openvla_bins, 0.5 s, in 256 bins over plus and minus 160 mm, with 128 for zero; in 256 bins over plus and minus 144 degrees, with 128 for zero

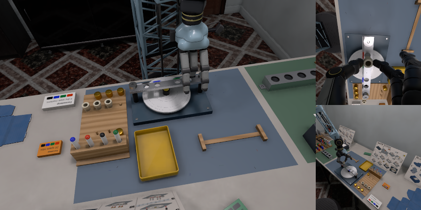R 108 -128 721, 6 67 74, 15 73 -67, 23, tips 0 -25 175, 30 95 176, 0 22 178, -30 95 177. Base. Camera 620, -6 -64 -77

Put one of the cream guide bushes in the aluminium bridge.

131 133 135 128 128 128 14 128 128 128 128 128 128 128 128 128 128 128 128 128 128 128
